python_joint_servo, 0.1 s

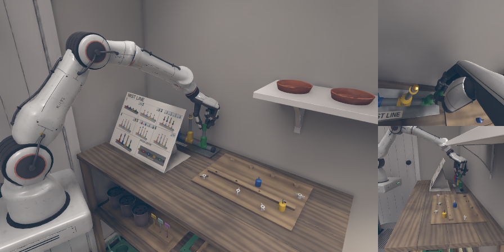R joints -11 34 82 -34 34 30, 805 121 149, 3 1 -100, 99 -16 3, 12, tips 22 46 176, 33 78 177, 10 81 176, -14 61 79, -31 60 72. Torso joints 488. Base. Camera 109 -727 639, 52 74 -41, 82 -57 2
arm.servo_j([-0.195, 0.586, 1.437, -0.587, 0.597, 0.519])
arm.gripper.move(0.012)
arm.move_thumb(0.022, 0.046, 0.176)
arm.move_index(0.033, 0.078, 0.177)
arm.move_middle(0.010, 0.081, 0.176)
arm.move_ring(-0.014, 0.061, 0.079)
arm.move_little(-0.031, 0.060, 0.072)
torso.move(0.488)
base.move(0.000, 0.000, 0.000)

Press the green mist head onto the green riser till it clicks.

arm.servo_j([-0.191, 0.604, 1.431, -0.566, 0.600, 0.489])
arm.gripper.move(0.000)
arm.move_thumb(0.022, 0.045, 0.176)
arm.move_index(0.033, 0.077, 0.177)
arm.move_middle(0.010, 0.080, 0.176)
arm.move_ring(-0.014, 0.062, 0.079)
arm.move_little(-0.031, 0.059, 0.073)
